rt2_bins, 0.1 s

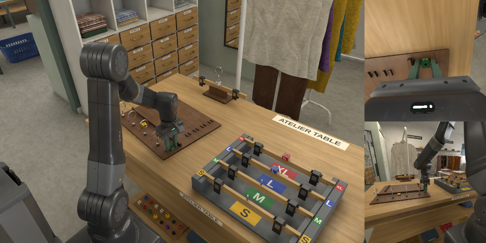R 466 95 27, 0 0 -100, -98 20 0, 27. Base. Camera -177 -564 834, 59 54 -59, 65 -76 -5

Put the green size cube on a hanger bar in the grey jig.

0 128 128 128 128 128 128 255 128 128 128
